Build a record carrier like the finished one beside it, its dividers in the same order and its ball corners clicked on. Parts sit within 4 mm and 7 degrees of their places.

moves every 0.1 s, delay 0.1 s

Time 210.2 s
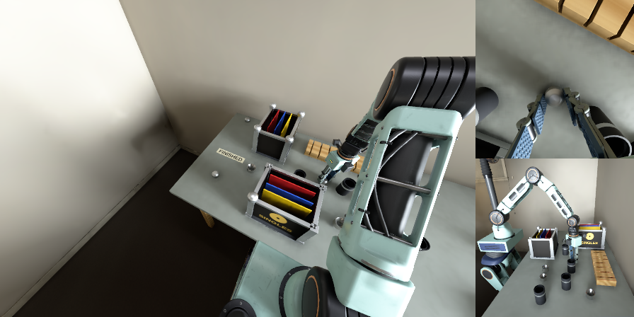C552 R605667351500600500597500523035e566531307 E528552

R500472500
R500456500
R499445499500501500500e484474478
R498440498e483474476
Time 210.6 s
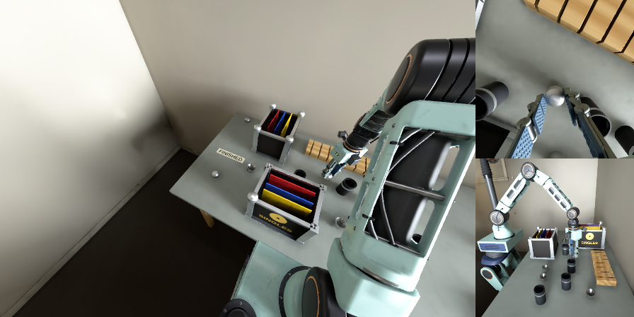C552 R605646351500600501597500523035e561522299 E528552

R492444492500505500500
R483451482500513501500
R472462471499520501500
R464472463499525501500
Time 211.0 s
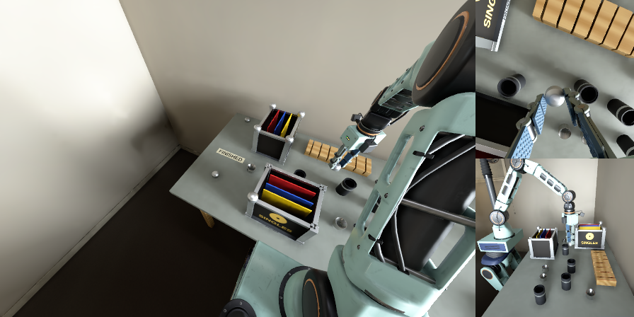C552 R598628344500600501600500505035e553510284 E528552

R461479460499527501500
R464483462499525501500
R471487470499520501500
R481492480499514501500
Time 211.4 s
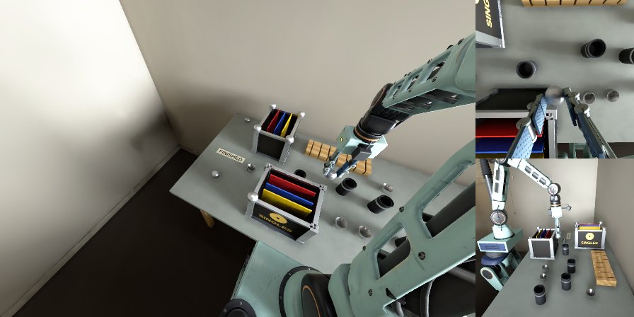C552 R583620328501600501595500470035e546502264 E528552

R490496489499508501500
R496499497
hold
hold
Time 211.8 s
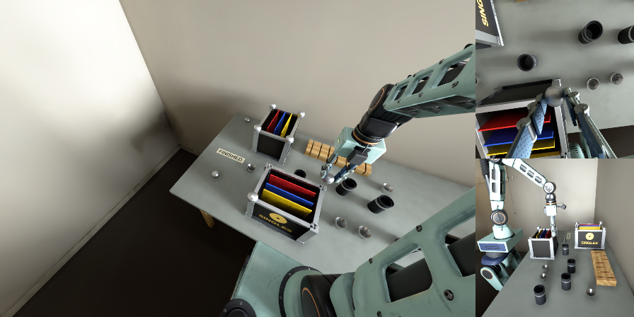C552 R581619326500600500593500463035e545501260 E528552

hold
R497501493
R494502487499500500500
R494504488
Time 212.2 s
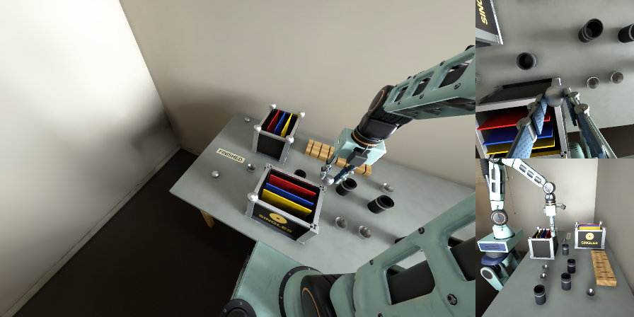C552 R579619323500600500593500463035e545500258 E528552

R496507493
R498508496
R499506499
R500507500
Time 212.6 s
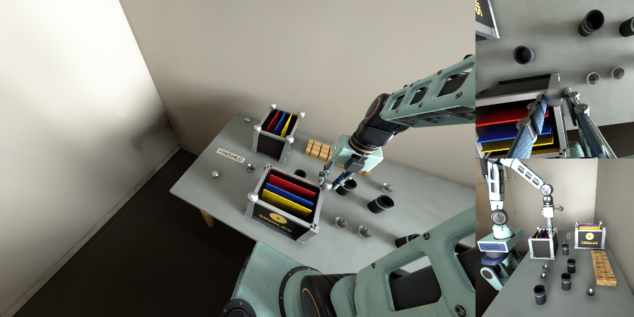C552 R578622321500600499593500463035e545500258 E528552

R500508500
R500509500
R500510500
R500512500
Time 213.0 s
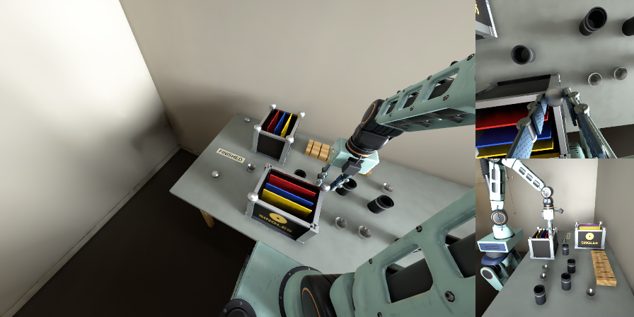C552 R578625321500600499593500463035e545501261 E528552

R500516500
R500517500500500500500
hold
hold
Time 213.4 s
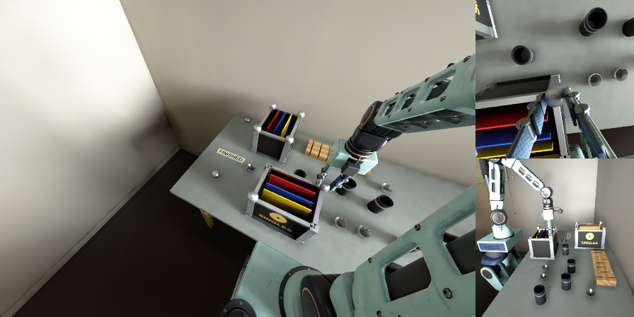C552 R579625322500600500593500463035e545501261 E528552

R500510500
R500504500
R500501500
R500498500
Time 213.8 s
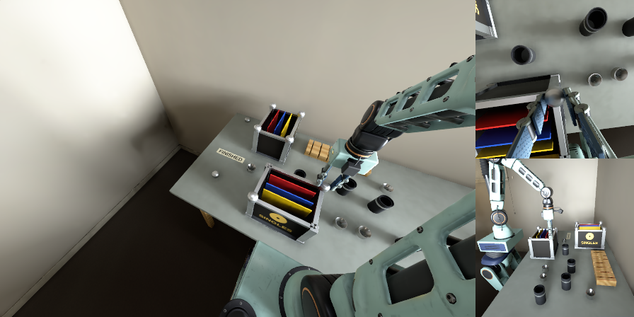C552 R578625321500600500593500463035e545501260 E528552

R500497500
hold
hold
R500497500500501500516
hold
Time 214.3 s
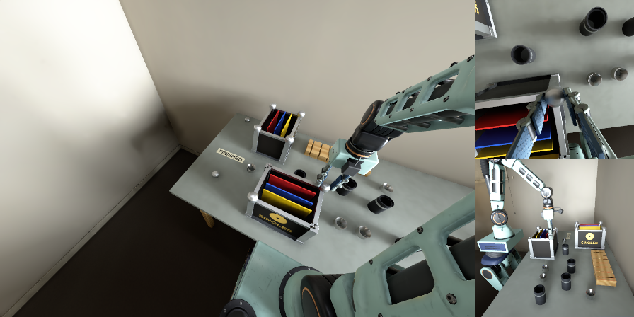C552 R578625321500600499593500463036e545501259 E528552

R500498500500500500500
hold
hold
hold
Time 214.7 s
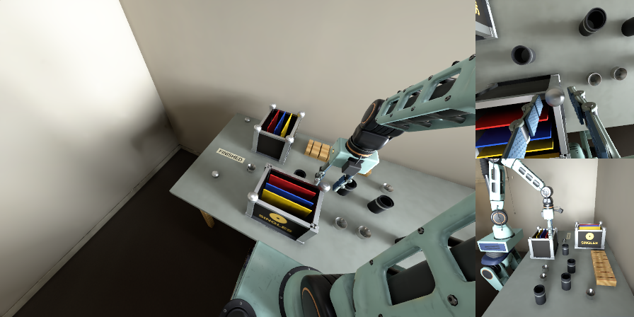C552 R578624321500600500593500463052e545501259 E528552

R500496500
R500488500
R495479501500499500500
R486470504500498500500
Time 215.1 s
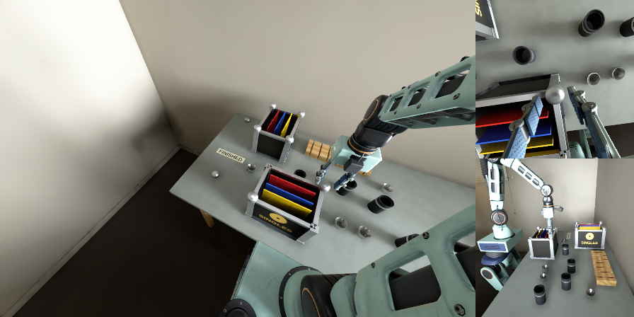C552 R577619321500600500593500464052e545500255 E528552

R473475510500496500508
R458489516500493500500
R448502519499491500500
R444507520500491500500
